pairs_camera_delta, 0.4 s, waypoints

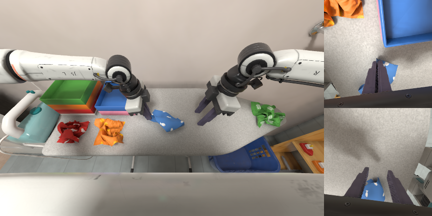R 160 37 456, -21 57 80, 0 82 -58, 50. L -61 39 505, 21 56 80, 0 -82 57, 3. Base. Head 0 55. Camera 1343, 0 -57 -82

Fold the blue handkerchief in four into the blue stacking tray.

R: position x=-5 y=+1 z=-1 rotation rx=+0.1 ry=+0.8 rz=+0.6 | L: position x=+0 y=+0 z=+0 rotation rx=+0.0 ry=+0.0 rz=+0.1 grip=-3 | base forward=+0 left=+0 turn_left=+0.0 | head pan=-0.1 tilt=-0.1
